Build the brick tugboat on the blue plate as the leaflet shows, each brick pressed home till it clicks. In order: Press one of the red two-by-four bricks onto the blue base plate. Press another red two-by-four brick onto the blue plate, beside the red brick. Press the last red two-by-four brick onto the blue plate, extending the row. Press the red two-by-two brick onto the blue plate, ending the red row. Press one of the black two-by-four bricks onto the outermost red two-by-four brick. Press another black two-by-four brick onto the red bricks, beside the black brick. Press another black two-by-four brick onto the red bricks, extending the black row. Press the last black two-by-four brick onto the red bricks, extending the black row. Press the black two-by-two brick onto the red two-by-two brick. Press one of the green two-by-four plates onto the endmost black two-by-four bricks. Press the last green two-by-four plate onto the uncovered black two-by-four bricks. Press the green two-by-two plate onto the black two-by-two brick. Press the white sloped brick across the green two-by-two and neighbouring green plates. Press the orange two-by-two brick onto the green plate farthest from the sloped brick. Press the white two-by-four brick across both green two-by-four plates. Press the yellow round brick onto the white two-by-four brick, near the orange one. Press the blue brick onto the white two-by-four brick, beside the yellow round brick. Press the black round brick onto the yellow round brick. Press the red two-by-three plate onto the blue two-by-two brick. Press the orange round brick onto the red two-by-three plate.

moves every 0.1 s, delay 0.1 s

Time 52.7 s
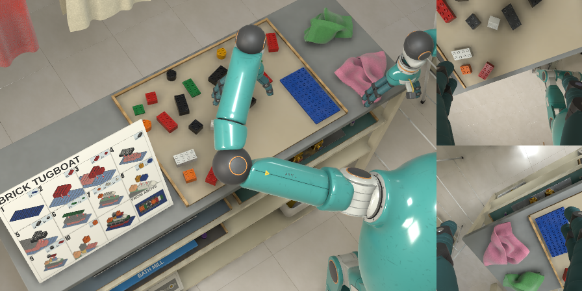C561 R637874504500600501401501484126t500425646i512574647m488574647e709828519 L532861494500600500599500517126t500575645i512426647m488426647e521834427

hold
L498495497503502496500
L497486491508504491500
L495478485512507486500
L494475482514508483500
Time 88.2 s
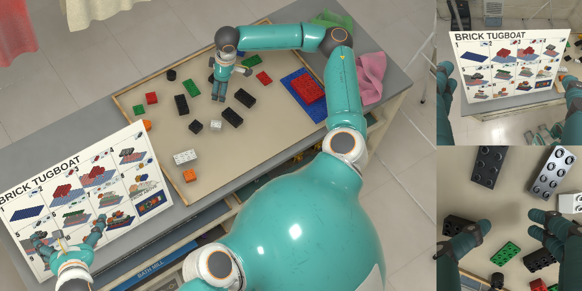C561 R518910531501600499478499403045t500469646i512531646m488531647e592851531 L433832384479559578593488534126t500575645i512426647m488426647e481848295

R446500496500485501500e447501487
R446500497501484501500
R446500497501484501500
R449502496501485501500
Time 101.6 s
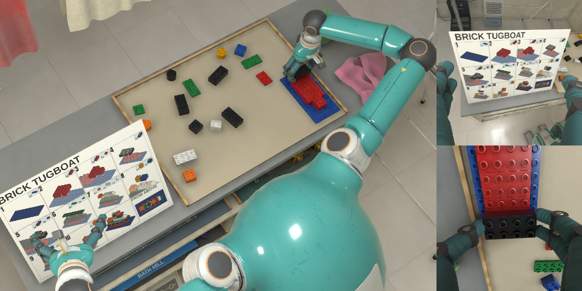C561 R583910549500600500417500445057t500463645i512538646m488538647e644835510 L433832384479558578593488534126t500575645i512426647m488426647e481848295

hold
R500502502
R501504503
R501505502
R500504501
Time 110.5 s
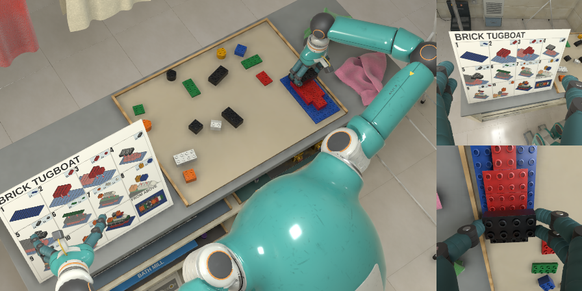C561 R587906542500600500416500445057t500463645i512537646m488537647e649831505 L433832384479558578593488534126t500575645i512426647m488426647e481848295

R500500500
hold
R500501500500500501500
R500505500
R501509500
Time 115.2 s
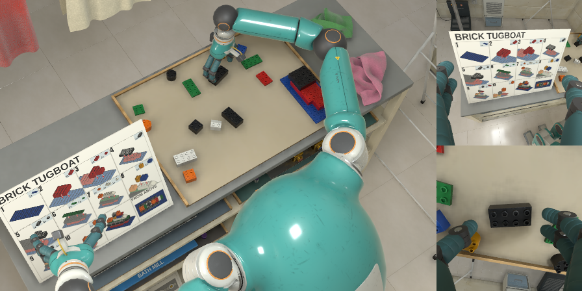C561 R520912551500600500438500422078t500452645i512547647m488547647e591853531 L433832384479559578593488534126t500575645i512426647m488426647e481848295

hold
hold
R499505500
R498510500
R499515500
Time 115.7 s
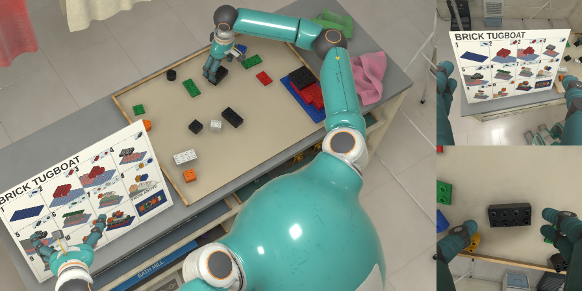C561 R519912551499600500438500422078t500452645i512547647m488547647e592853531 L433832384479558578593488534126t500575645i512426647m488426647e481848295

R499517501t500505501i500496500m500496500
R500515501t500513501i500488500m500488500
R500510500i500488500
R500505500t500510500i500489500m500489500
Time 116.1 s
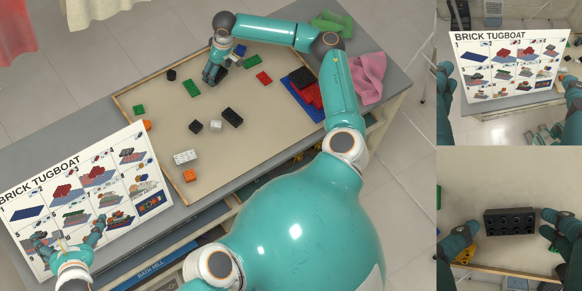C561 R519919551500600500438500422069t500457646i512543647m488543647e591856531 L433832384479558578593488534126t500575645i512426647m488426647e481848295

Rt500507498i500495499m500495499
Rt500519496i500487498m500487498
Rt500529491i500479495m500479495
R500499500t500529491i500478495m500478495
R501489499t500531491i500475495m500476495
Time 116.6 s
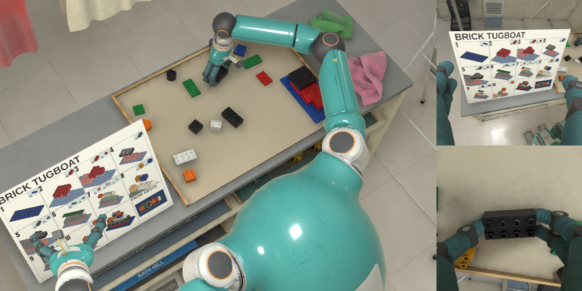C561 R519920551499600500438499422058t500463645i512537646m488537646e591857531 L433832384479558578593488534126t500575645i512426647m488426647e481848295

R505478499
R519472497501502500500
R535474494500505499500
R546482492500506499500e544483498
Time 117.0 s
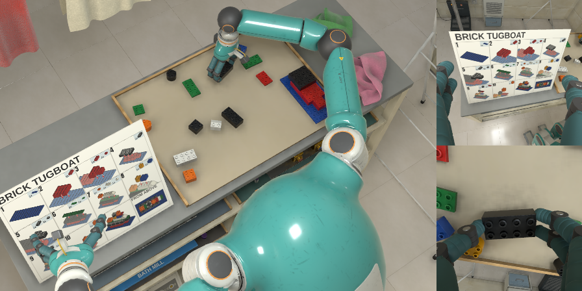C561 R527910550500600500435500424057t500463645i512537646m488537646e599851531 L433832384479558578593488534126t500575645i512426647m488426647e481848295

R551491491500507500500e551482494
R553496490499507500500
R552496491499507500500
R552496491500506499500
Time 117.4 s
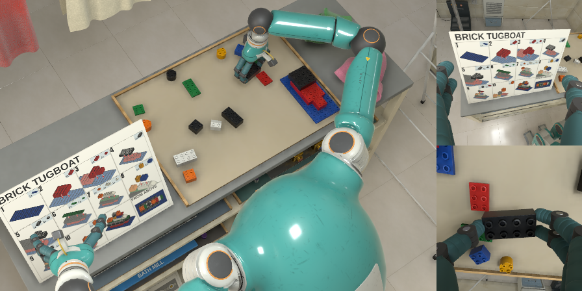C561 R546907545500600500429500430057t500463645i512537646m488537646e616846528 L433832384479558578593488534126t500575645i512426647m488426647e481848295

R552495491500506500500
R553496491499507500500
R552496491499507499500
R549496491500506499500
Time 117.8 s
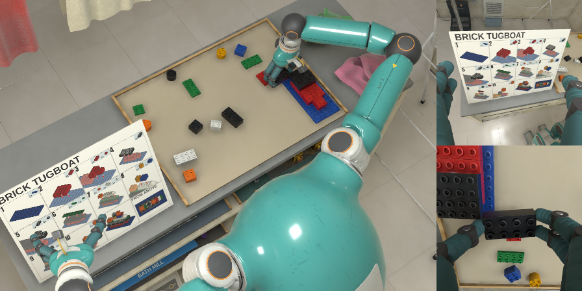C561 R569905540499600500422500438057t500463645i512537646m488537646e637839517 L433832384479558578593488534126t500575645i512426647m488426647e481848295

R546497492500506500500
R540499493499505500500
R532501495499504500500
R522505497
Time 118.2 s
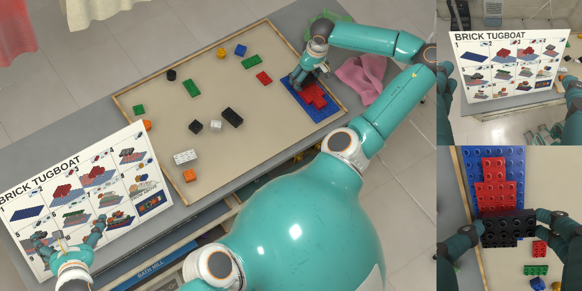C561 R587904536499600500417500444057t500463645i512537646m488537646e650830503 L433832384479558578593488534126t500575645i512426647m488426647e481848295

R512507498500501499500
R504505499
R501502500
hold
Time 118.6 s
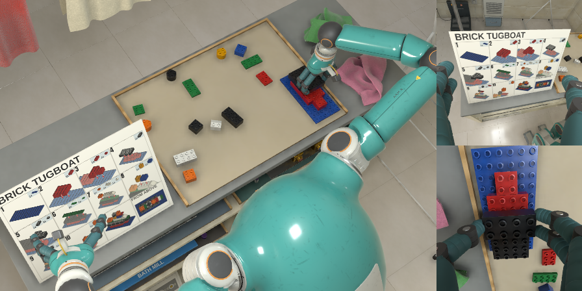C561 R591906535500600500416500445057t500463645i512537646m488537646e653828498 L433832384479558578593488534126t500575645i512426647m488426647e481848295

hold
R500502501499500500500
R500504502
R500509502
R500512501
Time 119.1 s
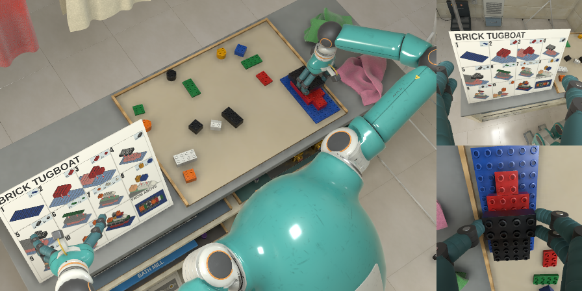C561 R592907536500600499416500445057t500463645i512537646m488537646e653828499 L433832384479558578593488534126t500575645i512426647m488426647e481848295

R500511501
R500509501
R499507501
R499505500
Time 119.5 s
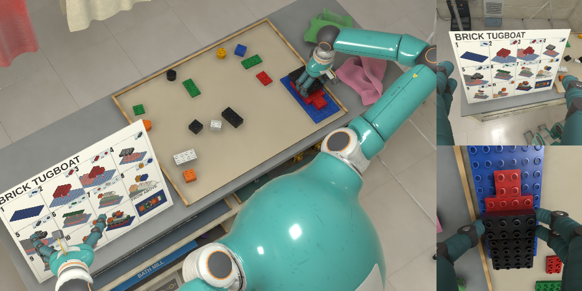C561 R592912536500600499416500445057t500463645i512537646m488537646e652829500 L433832384479558578593488534126t500575645i512426647m488426647e481848295

hold
hold
R500506500499500501500
R501510500499500502500
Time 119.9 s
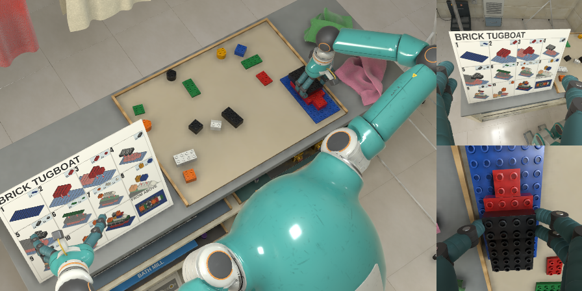C561 R591913536499600499416499445057t500463645i512537646m488537646e652829501 L433832384479558578593488534126t500575645i512426647m488426647e481848295

R501514500
R500516500499500501500
R500515501498500500500
R500515500
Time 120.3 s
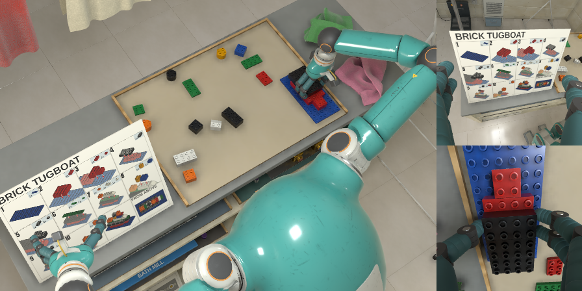C561 R592914536497600499416497445057t500464645i512538646m488538646e652829500 L433832383479558578593488534126t500575645i512426647m488426647e481848295

R500515500
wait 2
R500506500t500516497i500487498m500487498
R500498500t500501500i500499500m500500501e503503499
R500497500t500499500i500501500m500501500
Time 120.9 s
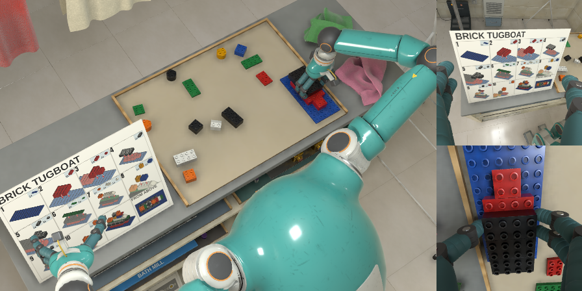C561 R592914536498600498416497445058t500463645i512538646m488538646e652829500 L433832383479558578593488534126t500575645i512426647m488426647e481848295

Rt500498500i500502500m500502500
Rt500497500i500503500m500503500
Rt500497500i500503500m500503500
Ri500502500m500502500
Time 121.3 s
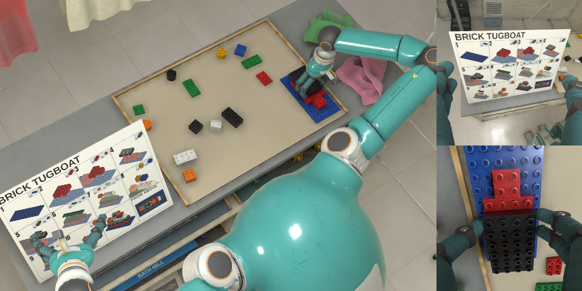C561 R592913536498600497416497445064t500460645i512540646m488541647e653830500 L433832384479558578593488534126t500575645i512426647m488426647e481848295

R500498500t500496500i500503500m500503500
R497488499500501500500t500493500i500505500m500505500
R492479496500504500500i500505500
R478481490500515500500t500496501
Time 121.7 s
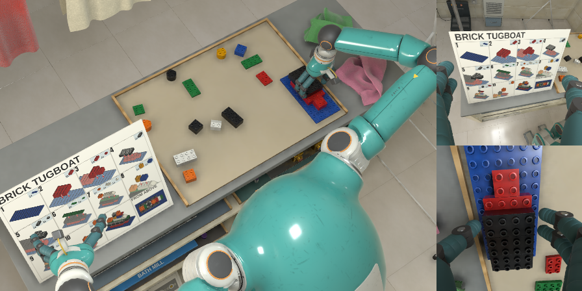C561 R591911536498600497416497446072t500455645i512544646m488544647e653829500 L433832384479558578593488534126t500575645i512426647m488426647e481848295

R463488484500525500500
R453497481500530499500
R451503479500532499500
R451505479500533499500
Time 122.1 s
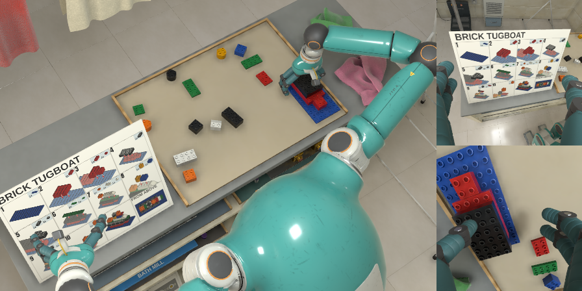C561 R577905531498600499403498474079t500451646i512547646m488547647e647832507 L433832384479558578593488534126t500575645i512426647m488426647e481848295

R451505479500532500500
R450506479500532500500
R451506480499533500500e450518525
R452505480499532499500e448514520
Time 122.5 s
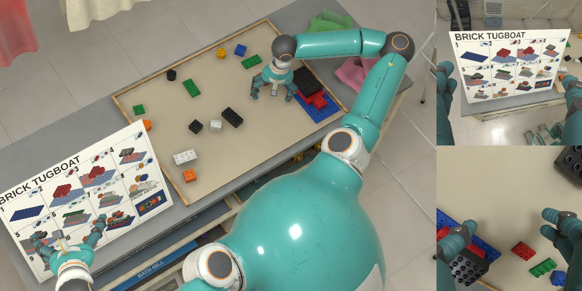C561 R555908523499600500402499521079t500451646i512547646m488547647e630842521 L433832384479559578593488534126t500575645i512426647m488426647e481848295

R455505481500530499500
R462506484500525500500
R470505487500520500500
R479505491500514500500
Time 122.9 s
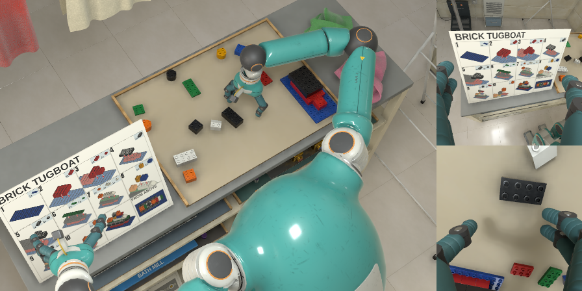C561 R536910516500600501420500560079t500451646i512547646m488547647e609848529 L433832384479559578593488534126t500575645i512426647m488426647e481848295

R486505494500509500500
R493503497
hold
hold
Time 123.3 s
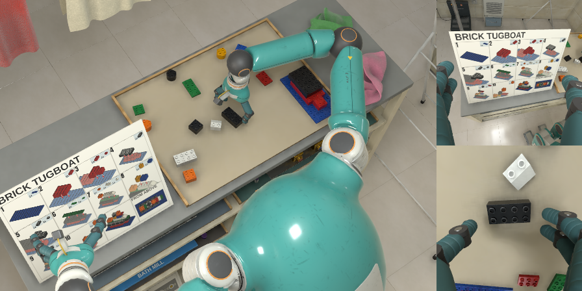C561 R529912513501600501430500571079t500451646i512547646m488547647e601850531 L433832384479559578593488534126t500575645i512426647m488426647e481848295

R499505499
R499510498499500501500
R499515498
R500517499500500500500t500505500i500495500m500496500
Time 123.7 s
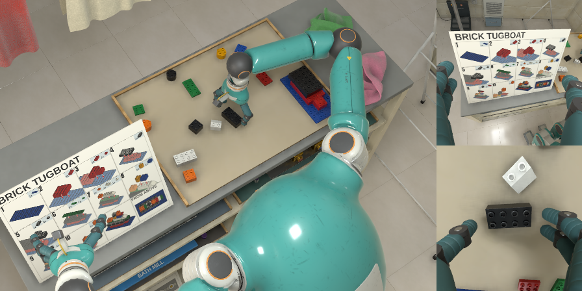C561 R529914513500600500430500571079t500451646i512547646m488547647e601851531 L433832384479558578593488534126t500575645i512426647m488426647e481848295

R500515500t500513500i500487500m500488500
R500510500m500488500
R500505500t500510500i500490500m500489500
Rt500506499m500495500
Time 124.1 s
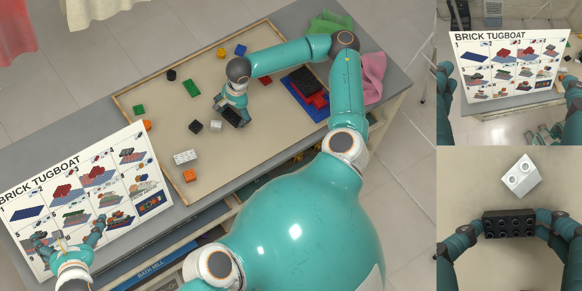C561 R529920512500600500430500571060t500461646i512538646m488538647e601854531 L433832384479558578593488534126t500575645i512426647m488426647e481848295

Rt500518496i500486498m500487498
Rt500529491i500478495m500479495
R500500500i500477495m500478495
R501490500t500531491i500475495m500475495
R505479501500498500500
R517473505500489500500t500530491
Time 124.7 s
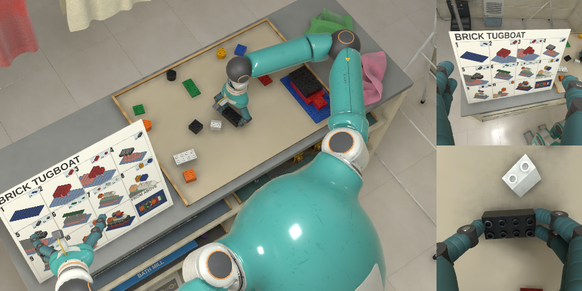C561 R529917512500600500429500571057t500463645i512537646m488537647e601854531 L433832384479559578593488534126t500575645i512426647m488426647e481848295

R530474509500480500500m500475494
R540482512500474500500
R546491513500472500500
R549495514500471499500
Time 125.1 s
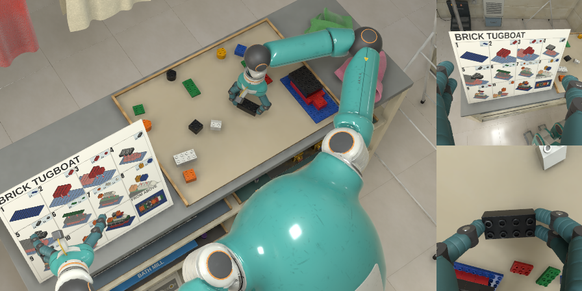C561 R543908516499600500411499546057t500463645i512537646m488537647e614847528 L433832384479558578593488534126t500575645i512426647m488426647e481848295

R548495514500471500500
R548495514500471500500
R549495514500471499500
R549496514501471499500
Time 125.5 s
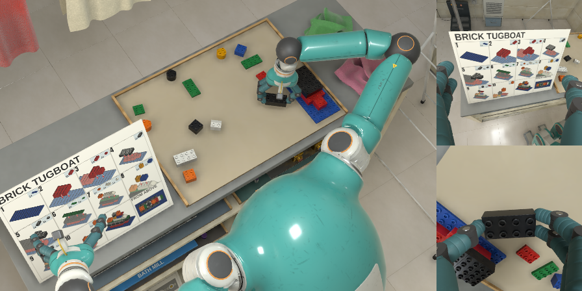C561 R567905521500600500400500500057t500463645i512537646m488537647e641836514 L433832384479558578593488534126t500575645i512426647m488426647e481848295

R549496514501471500500
R546496513500472500500e531483464
R542497512500475499500
R535499511500479499500
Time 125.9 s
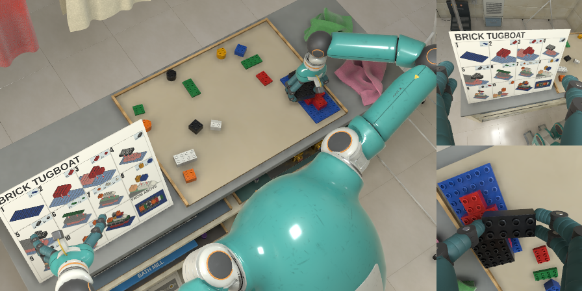C561 R585904526499600500406499465057t500463645i512537646m488537647e652829501 L433832384479558578593488534126t500575645i512426647m488426647e481848295

R529501509500483499500
R518505506500489500500
R510507503500494500500
R504505501
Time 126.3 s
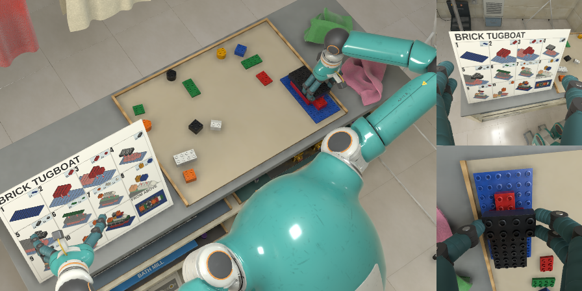C561 R595905528500600499416499446057t500463645i512537646m488537647e657826492 L433832384479558578593488534126t500575645i512426647m488426647e481848295

hold
R500500500
hold
R500501500
R500505501499500500500
